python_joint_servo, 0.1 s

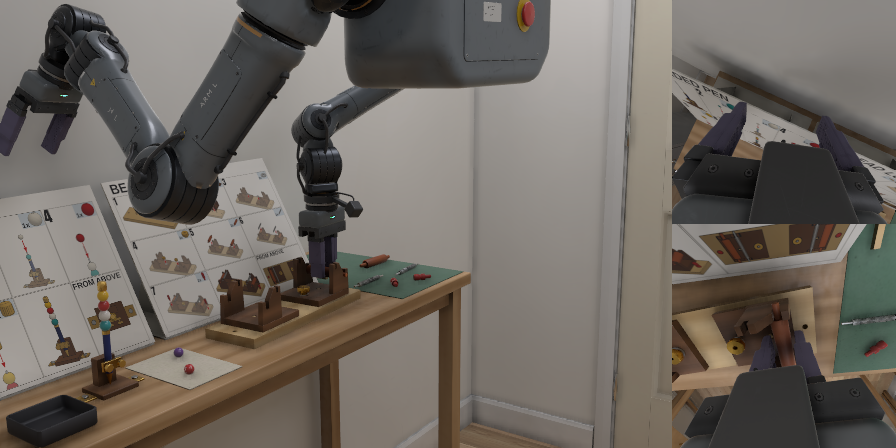R joints 67 38 -104 101 -65 -23 146, 384 -181 63, 0 0 -100, 7 -100 0, 28. L joints 29 13 -11 104 6 -104 16, 614 291 344, 48 21 -85, 26 -96 -8, 94. Torso joints 625. Base. Camera -584 1007 464, 61 -77 -20, -79 -61 -2
right.servo_j([1.168, 0.657, -1.819, 1.764, -1.133, -0.401, 2.557])
right.gripper.move(0.028)
left.servo_j([0.510, 0.233, -0.186, 1.822, 0.099, -1.816, 0.280])
left.gripper.move(0.094)
torso.move(0.625)
base.move(0.000, 0.000, 0.000)

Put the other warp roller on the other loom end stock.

right.servo_j([1.204, 0.693, -1.802, 1.817, -1.177, -0.381, 2.545])
right.gripper.move(0.034)
left.servo_j([0.510, 0.233, -0.187, 1.821, 0.099, -1.816, 0.281])
